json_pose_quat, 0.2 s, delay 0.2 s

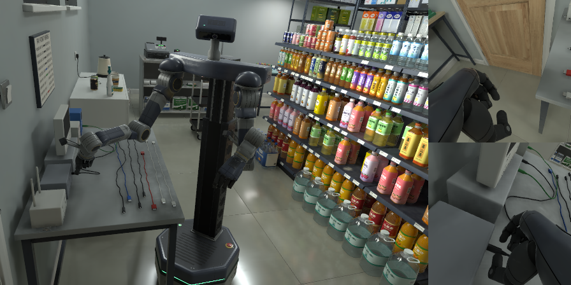R 544 -385 44, 22 -21 -95, -73 -69 -1, 10, tips 17 29 106, 18 65 108, 6 43 74, -10 40 65, -22 39 59. L 438 269 154, 0 -34 -94, -100 0 0, 9, tips 18 -29 106, 18 -64 108, 7 -43 74, -10 -41 66, -21 -39 59. Base. Camera 1408 675 752, -85 -38 -37, -45 89 10
{"right": {"position": [0.544, -0.385, 0.044], "rotation": [0.054, 0.907, -0.392, 0.142], "gripper": 0.010, "thumb": [0.017, 0.029, 0.106], "index": [0.018, 0.065, 0.108], "middle": [0.006, 0.043, 0.074], "ring": [-0.010, 0.040, 0.065], "little": [-0.022, 0.039, 0.059]}, "left": {"position": [0.438, 0.269, 0.154], "rotation": [0.121, 0.697, -0.696, 0.121], "gripper": 0.009, "thumb": [0.018, -0.029, 0.106], "index": [0.018, -0.064, 0.108], "middle": [0.007, -0.043, 0.074], "ring": [-0.010, -0.041, 0.066], "little": [-0.021, -0.039, 0.059]}, "base": [0.000, 0.000, 0.000]}

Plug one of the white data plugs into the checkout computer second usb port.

{"right": {"position": [0.528, -0.370, 0.061], "rotation": [0.054, 0.907, -0.392, 0.141], "thumb": [0.017, 0.029, 0.107], "index": [0.017, 0.065, 0.107], "middle": [0.006, 0.044, 0.074], "little": [-0.021, 0.039, 0.059]}, "left": {"gripper": 0.010, "index": [0.018, -0.064, 0.107], "little": [-0.021, -0.038, 0.059]}}
